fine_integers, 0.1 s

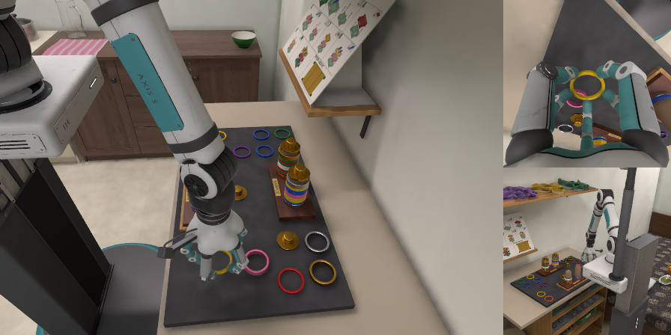R 453 -245 911, 0 0 -100, 36 93 0, 55, tips 0 -35 147, 35 -11 146, 21 29 147, -21 29 147, -33 -11 146. Base. Camera 473 -573 1464, 10 73 -67, 99 -11 3
45299,-24465,91071,5714,30878,-68,5493,0,-3468,14654,3458,-1083,14646,2079,2905,14651,-2097,2927,14655,-3336,-1079,14646,0,0,0

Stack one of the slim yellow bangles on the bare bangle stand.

44461,-20391,94700,5707,30907,-35,4041,0,-3115,14550,3059,-1082,14546,1846,2524,14526,-1904,2549,14514,-2967,-989,14507,-7,7,0
